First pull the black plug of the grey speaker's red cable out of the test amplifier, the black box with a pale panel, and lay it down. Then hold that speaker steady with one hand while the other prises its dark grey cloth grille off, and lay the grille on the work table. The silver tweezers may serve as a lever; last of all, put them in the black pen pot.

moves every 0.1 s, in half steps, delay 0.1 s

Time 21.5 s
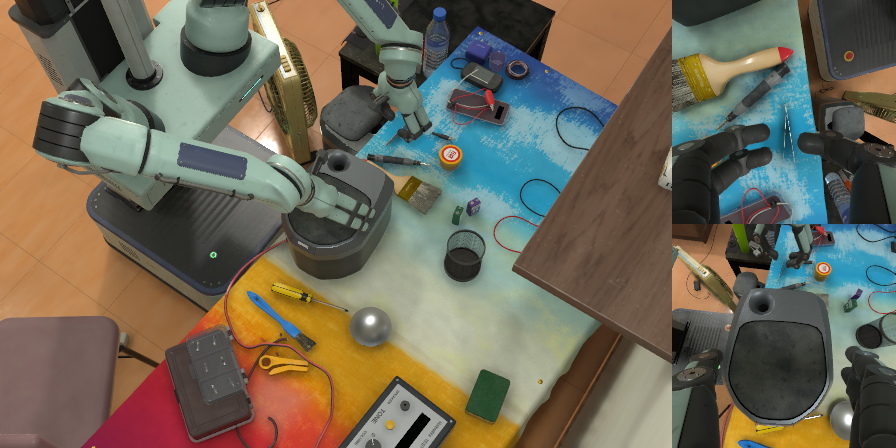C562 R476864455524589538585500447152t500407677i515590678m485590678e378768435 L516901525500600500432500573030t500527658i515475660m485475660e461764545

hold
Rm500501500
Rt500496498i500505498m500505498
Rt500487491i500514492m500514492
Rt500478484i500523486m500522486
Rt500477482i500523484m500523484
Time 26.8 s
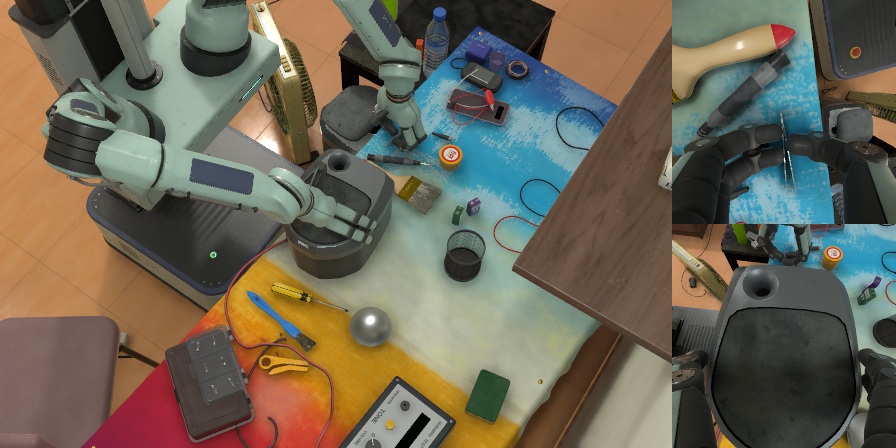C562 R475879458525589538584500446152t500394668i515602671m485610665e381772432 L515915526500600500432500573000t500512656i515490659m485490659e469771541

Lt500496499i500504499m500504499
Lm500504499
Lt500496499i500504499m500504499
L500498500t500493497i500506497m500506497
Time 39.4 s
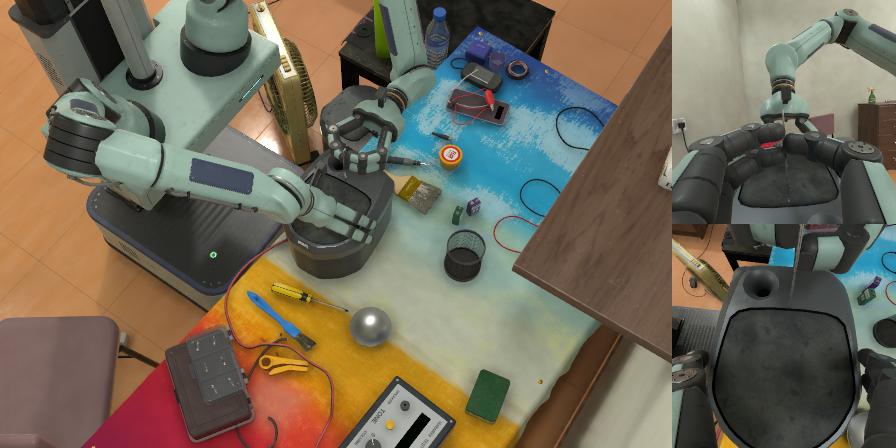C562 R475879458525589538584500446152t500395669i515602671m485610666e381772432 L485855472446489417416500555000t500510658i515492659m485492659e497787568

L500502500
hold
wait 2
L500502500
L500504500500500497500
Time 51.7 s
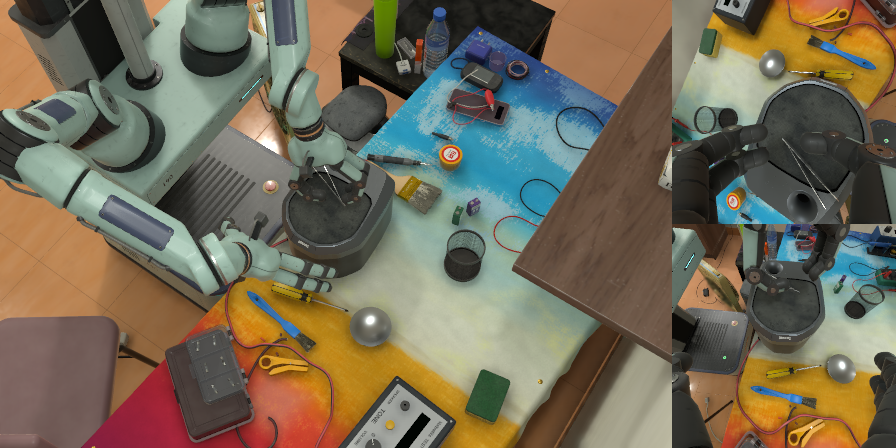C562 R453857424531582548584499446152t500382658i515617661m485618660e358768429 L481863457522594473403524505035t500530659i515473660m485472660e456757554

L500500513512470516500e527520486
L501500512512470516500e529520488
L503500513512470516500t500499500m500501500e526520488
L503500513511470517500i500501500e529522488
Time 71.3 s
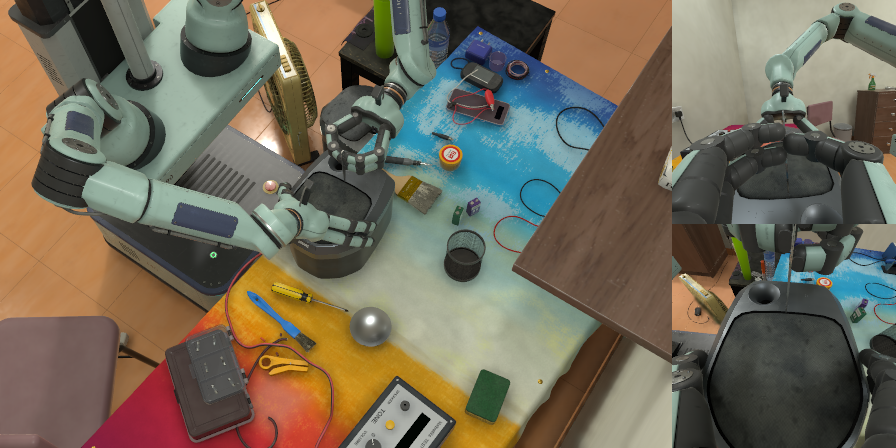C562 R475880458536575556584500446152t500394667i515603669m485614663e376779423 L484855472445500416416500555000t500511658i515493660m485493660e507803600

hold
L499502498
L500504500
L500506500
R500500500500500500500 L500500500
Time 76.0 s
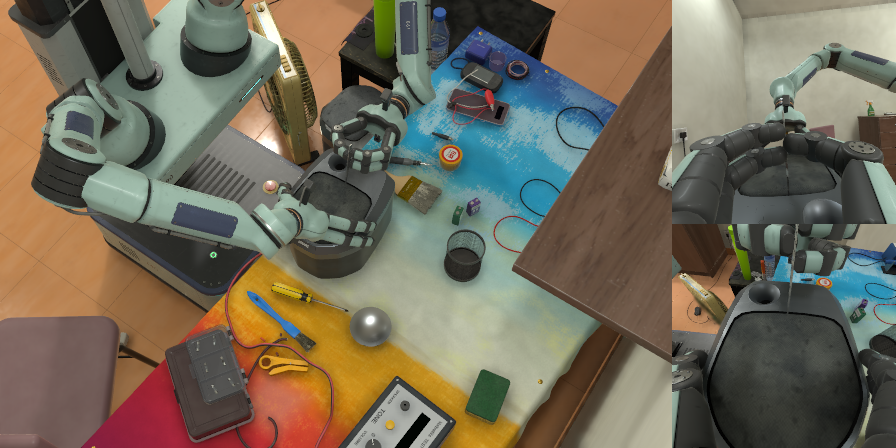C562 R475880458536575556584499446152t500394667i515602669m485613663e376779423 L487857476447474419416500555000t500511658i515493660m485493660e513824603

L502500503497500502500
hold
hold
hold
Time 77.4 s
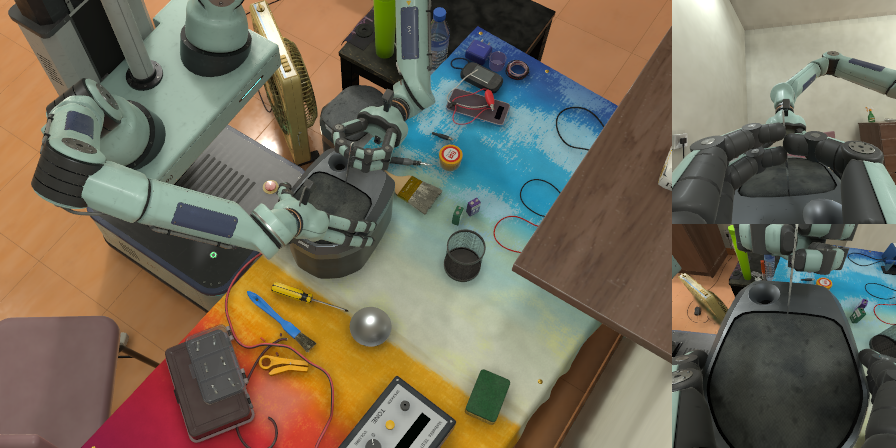C562 R475880458536575556584499446152t500394667i515602669m485613663e376779423 L488857477448469421416500555000t500511658i515493660m485493660e514828604

L501502502497500502500
L502502503495500504500
hold
hold
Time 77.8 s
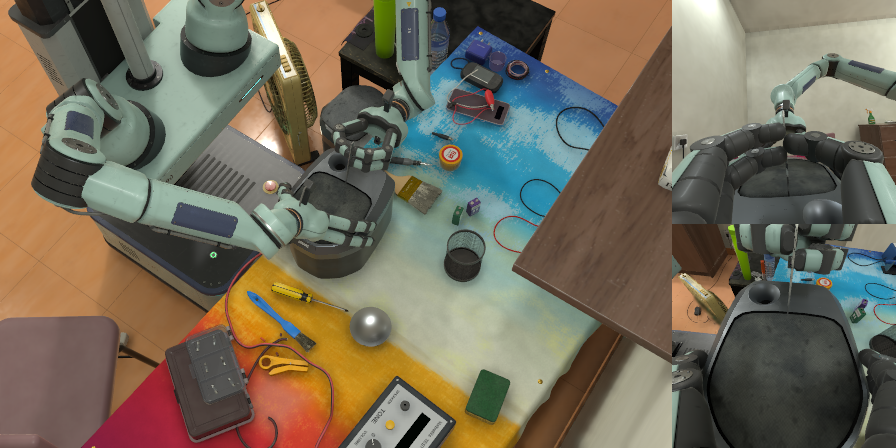C562 R475880458536575556584499446152t500394667i515602669m485613663e376779423 L488858477448466421416500555000t500511658i515493660m485493660e514830604

hold
L501502502497500502500
L502504503
L502504503495500504500
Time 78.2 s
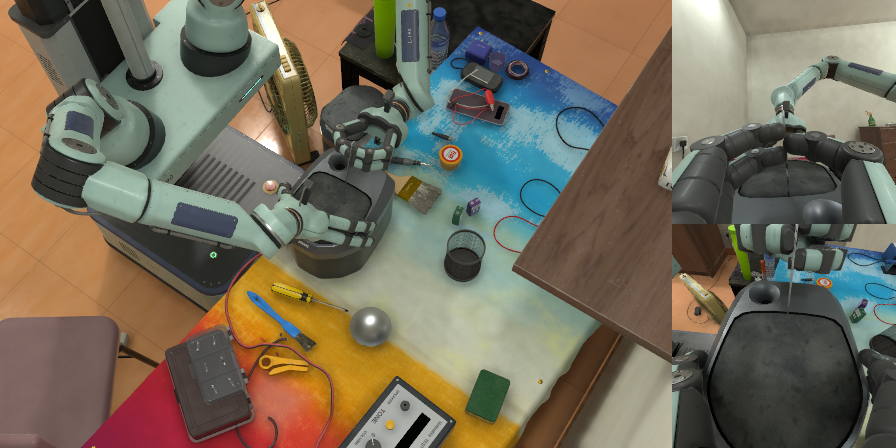C562 R475880458536575556584499446152t500394667i515602669m485613663e376779423 L488858477448465422416500555000t500511658i515493660m485493660e514832604

L502504503
L502504503497500502500
L501504504497500502500
L502504503
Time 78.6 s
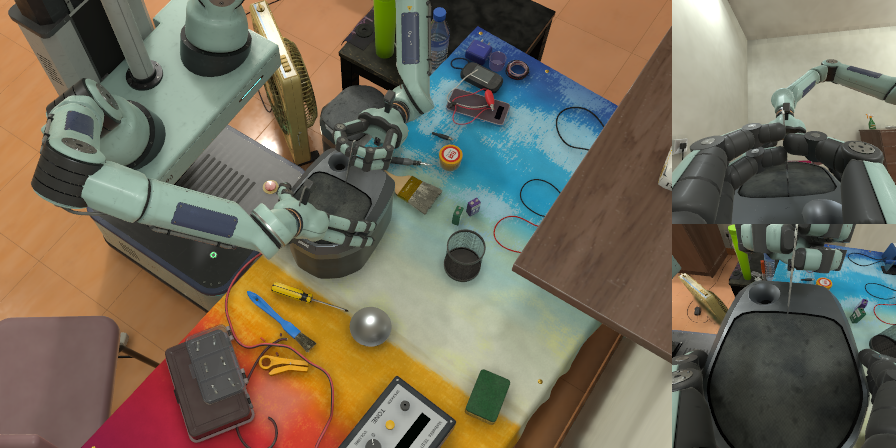C562 R475880458536575556584499446152t500394667i515602669m485613663e376779423 L489857478449462423416500555000t500511658i515493660m485493660e514834604

L502506503498500501500
hold
L500504500
hold
L500504500498500501500
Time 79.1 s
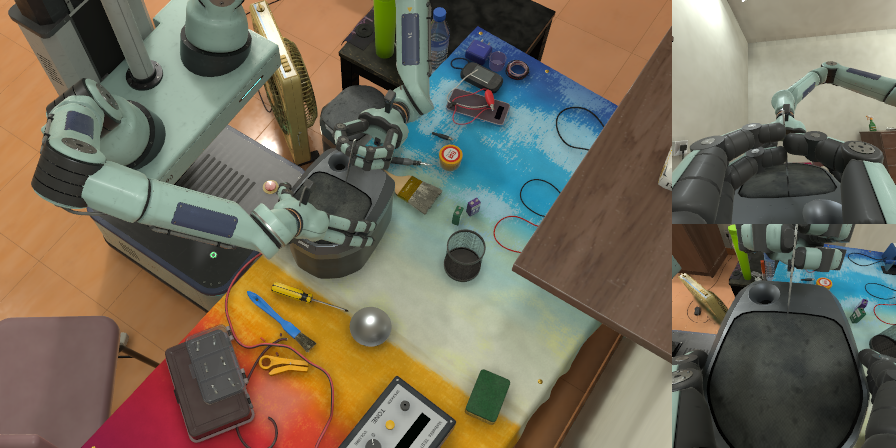C562 R475880458536575556584499446152t500394667i515602669m485613663e376779423 L489858478449461423416500555000t500511658i515493660m485493660e515835604

L501502502
L501500502497500502500
L500500500495500504500
L500498500e501520504
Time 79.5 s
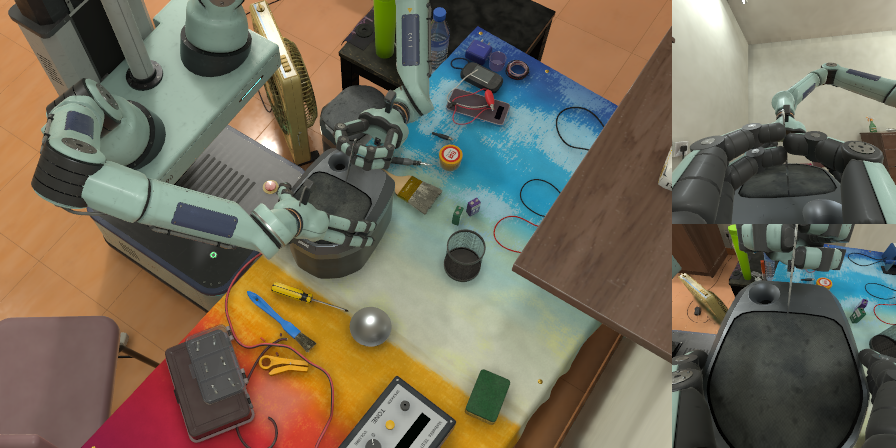C562 R475880458536575556584499446152t500394667i515602669m485613663e376779423 L489858478450459424416500555000t500511658i515493660m485493660e515837604

L498496501496500501500e499512506
L498496501e500508500
L499496498497500502500
L499492498
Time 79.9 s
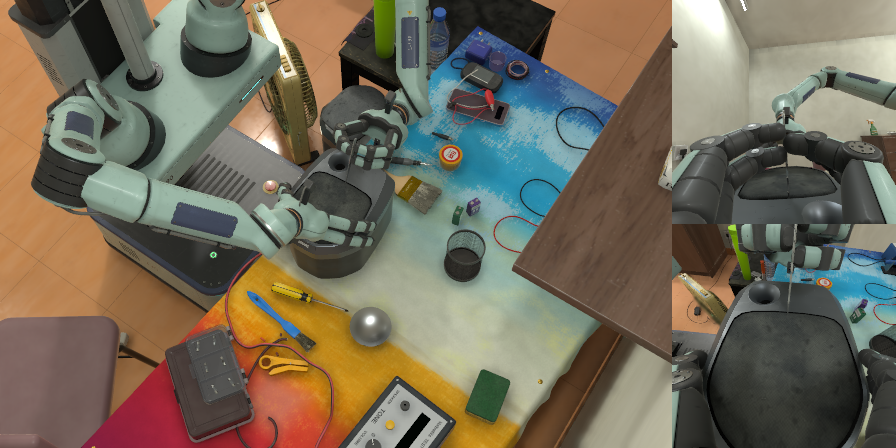C562 R475880458536575556584499446152t500394667i515602669m485613663e375779423 L489857479450457425416500555000t500511658i515493660m485493660e515839605

L499496498
hold
hold
Lt500477482m500520486
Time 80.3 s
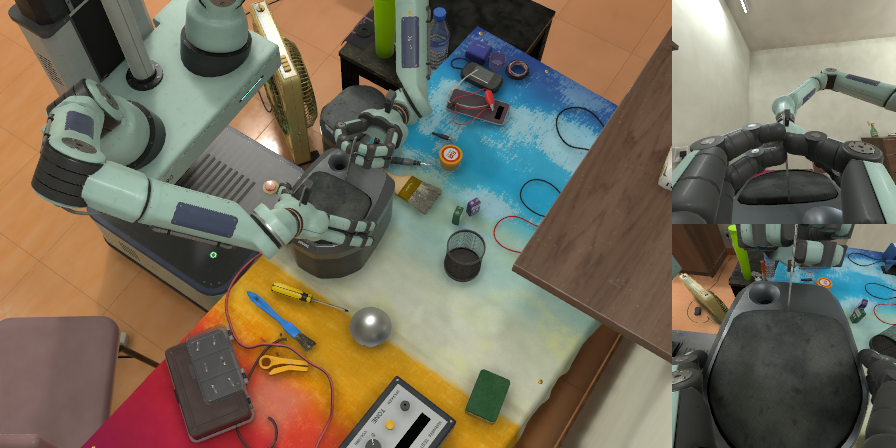C562 R475880458536575556584499446152t500394667i515602669m485613663e375779423 L489856478451456425416500555000t500511658i515493660m485493659e515838605

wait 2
L499498498498500501500
L499496498
L499494498
L499494498
L498492497
L498492497498500501500
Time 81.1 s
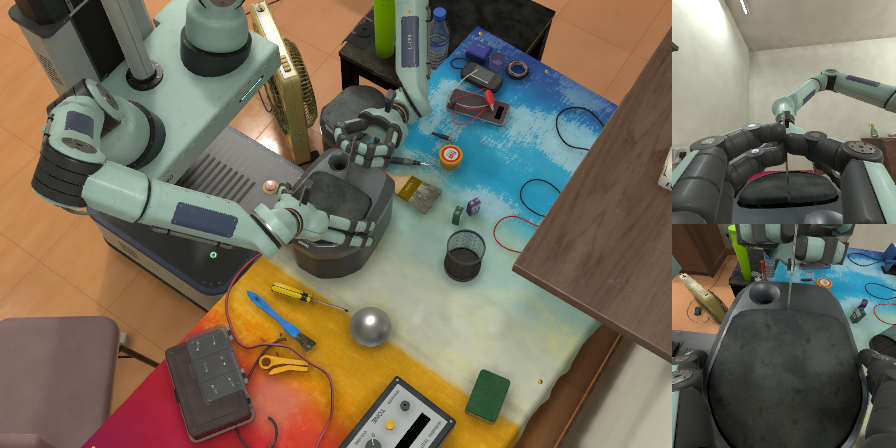C562 R475880458536575556584499446152t500394667i515602669m485613663e375779423 L489855478451456425416500555000t500511658i515493660m485493659e515838605

L498492497
L499494498
L499492498
L499492498498500501500
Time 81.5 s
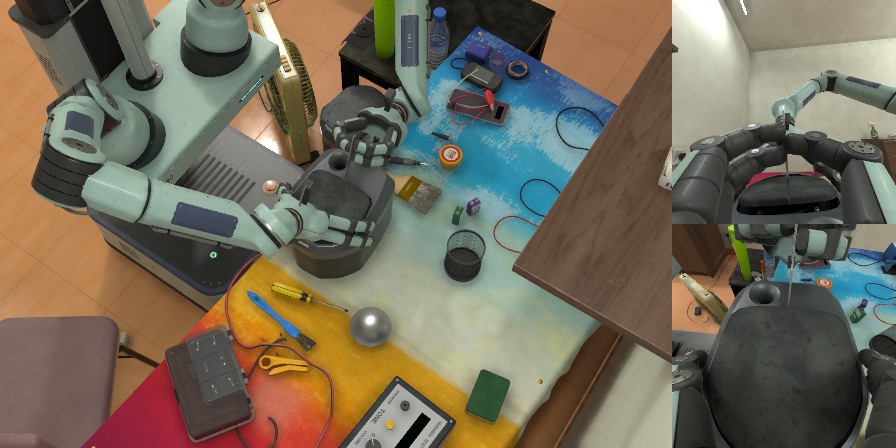C562 R475880458536575556584499446152t500394667i515602669m485613663e375779423 L489853478451456425416500555000t500511658i515493660m485493659e515837605

L498492497
L498494497
L498494497
L500494497498500501500
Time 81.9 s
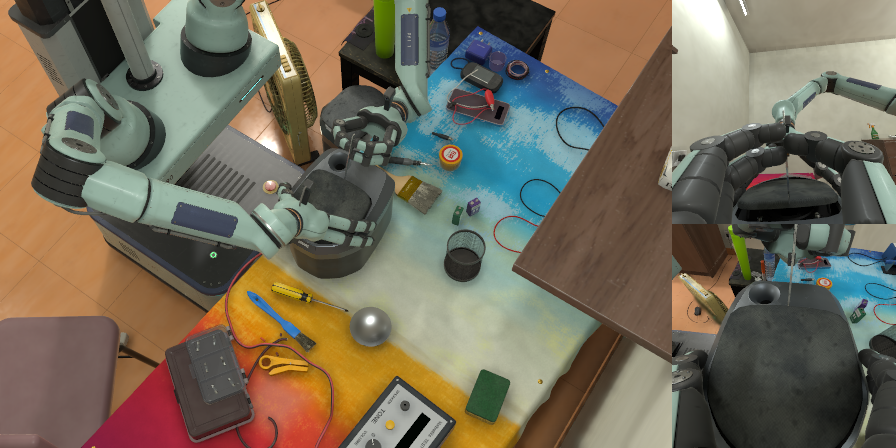C562 R475880458536575556584499446152t500394667i515602669m485613663e375779423 L488852478451455425416500555000t500511658i515493659m485493659e515837605

hold
L500498500
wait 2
Lm500520488
hold
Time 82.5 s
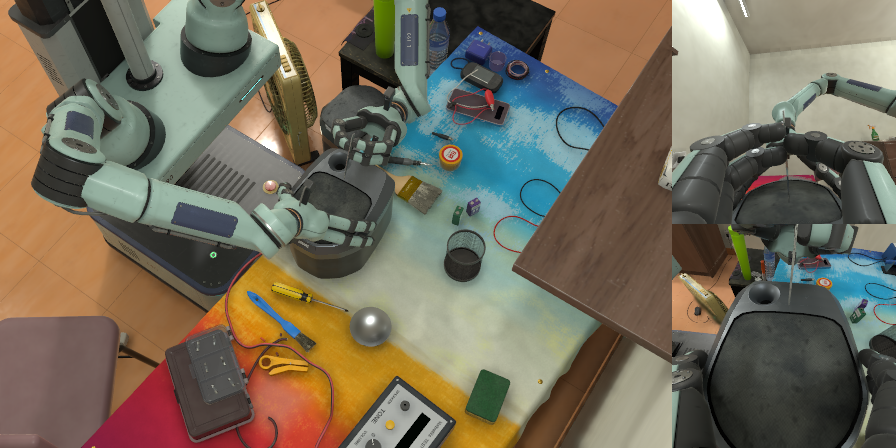C562 R475880458536575556584499446152t500394667i515602669m485613663e375779423 L488851477451455426416500555000t500511659i515493659m485493660e515837605

hold
L500504500
L499510498
L499516498
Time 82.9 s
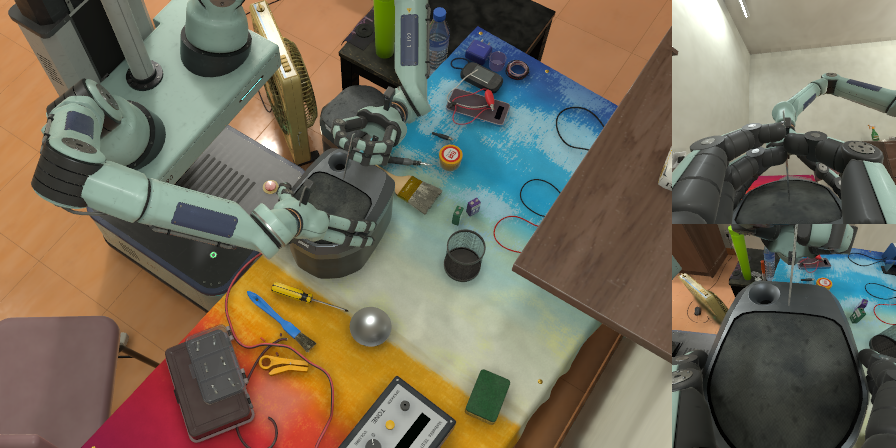C562 R475880458536575556584499446152t500394667i515602669m485613663e375779423 L488852477451455425416500555000t500511659i515493659m485493660e515837605

L500518500
L500518500
L500514500
L500510500
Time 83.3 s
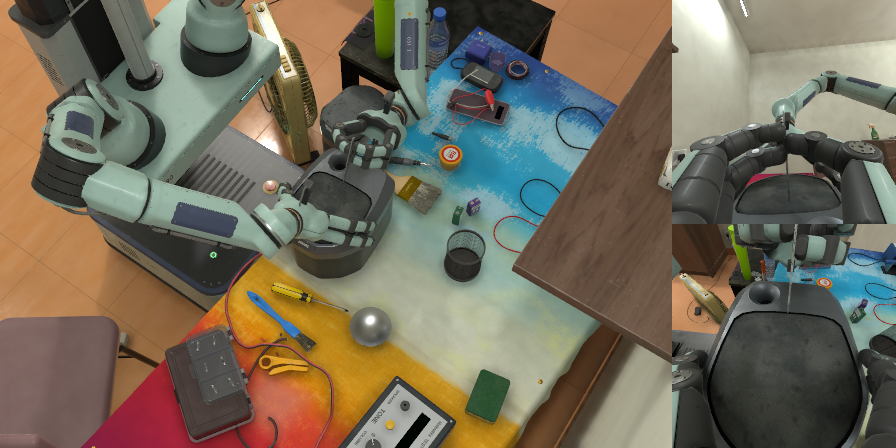C562 R475880458536575556584499446152t500394667i515602669m485613663e375779423 L488855477451455426416500555000t500511659i515493659m485493660e515840604

L500506500
L500504500
L500502500
L500502500
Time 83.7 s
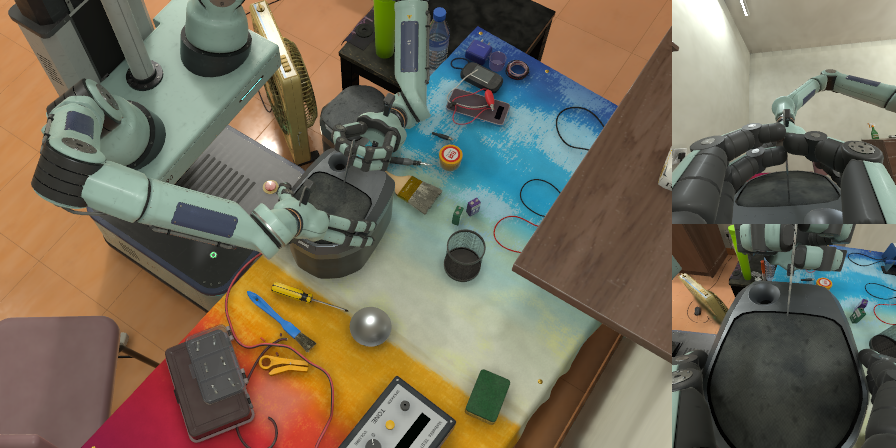C562 R475880458536575556584499446152t500394667i515602669m485613663e375779423 L488857477451455426416500555000t500511659i515493659m485493660e515840604

L500504500
hold
L501504502
L501506502
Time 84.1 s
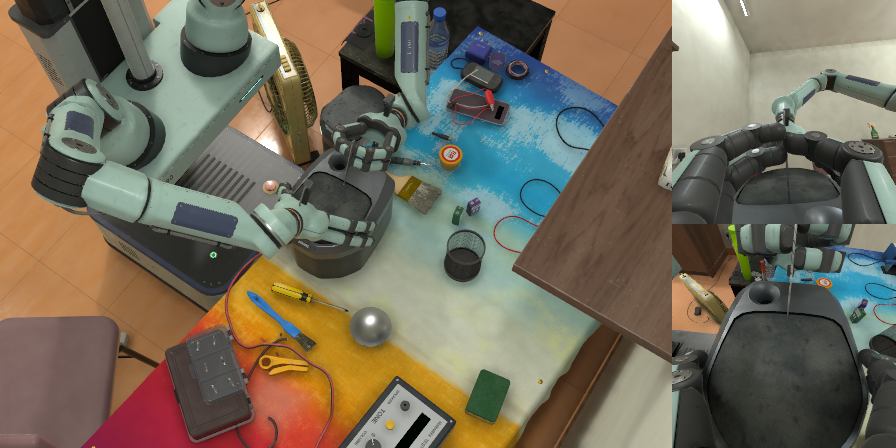C562 R475880458536575556584499446152t500394667i515602669m485613663e375779423 L488857478451455426416500555000t500511659i515493659m485493660e515841604

hold
L500506500
hold
hold
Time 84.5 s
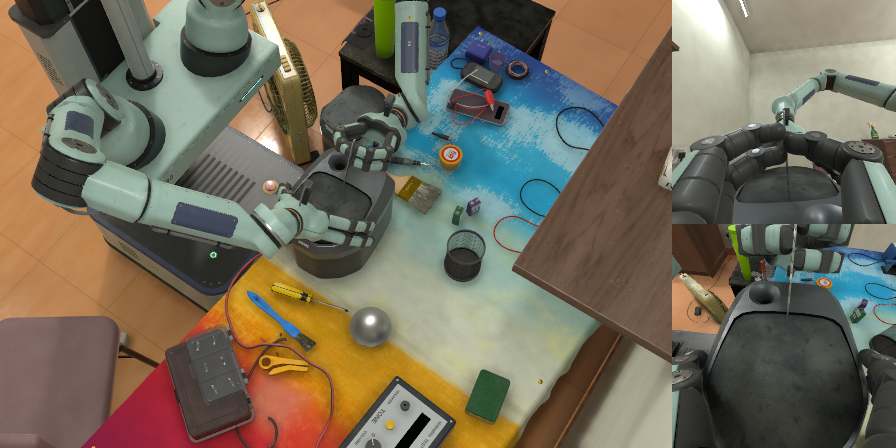C562 R475880458536575556584499446152t500394667i515602669m485613663e375779423 L489858478451454426416501555000t500511659i515493659m485493660e515841604

Lt500477481i500519487m500520486
hold
hold
Rt500505503i500498501m500495503
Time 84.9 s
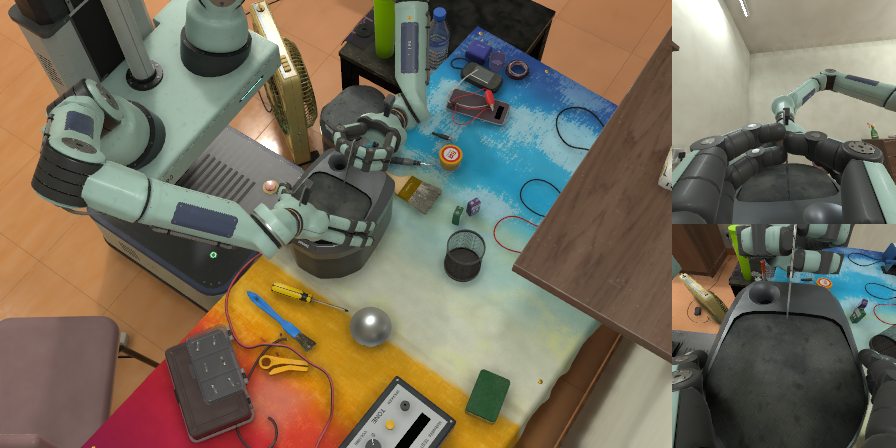C562 R475880458536575556584499446152t500394667i515602669m485613663e375779423 L489858478451454426416501555000t500511659i515493659m485493660e515841604

Rt500499500i500500501m500500501
Ri500501500m500501500
Rt500499499i500501499m500501499
Ri500501498m500501499
Rt500499499
Ri500501499
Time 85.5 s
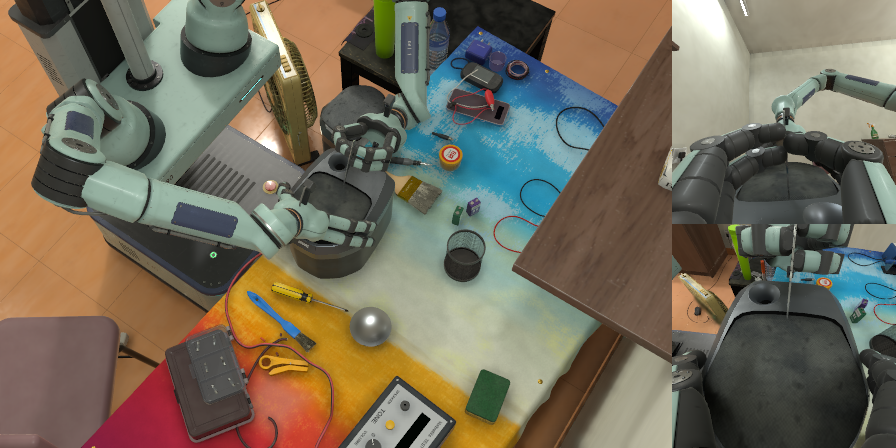C562 R475880458536575556584499446152t500392666i515604668m485615662e376779423 L489858478451454426416500555000t500511659i515493659m485493660e515841604

Rt500500499
R500498500497500502500m500501499
R499496498492500506500
R499492498486500511500
R498486497478500514500m500502499
